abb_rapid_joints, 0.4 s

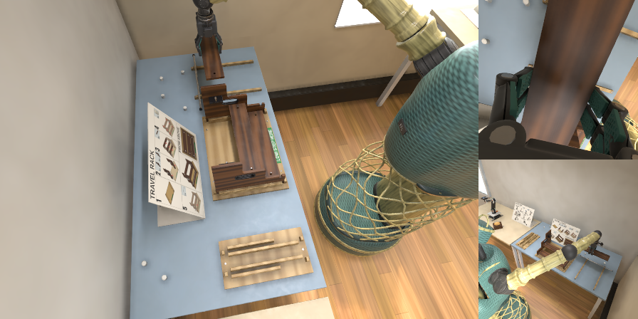R joints 123 28 27 60 140 72 -96, 946 -425 263, 0 0 -100, -98 -21 0, 77. Torso joints 598. Base. Camera 783 599 1059, 1 -49 -87, -100 -3 0
MoveAbsJ [122.9,28.2,27.3,59.6,139.6,72.3,-95.7], vmax, fine, tool0;
g_MoveTo 77.1;
Set_torso [598.4];
Set_base [0.0,0.0,0.0];

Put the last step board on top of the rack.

MoveAbsJ [126.1,24.9,27.8,66.6,140.8,70.1,-88.3], vmax, fine, tool0;
g_MoveTo 64.4;
Set_base [-0.1,0.0,0.0];
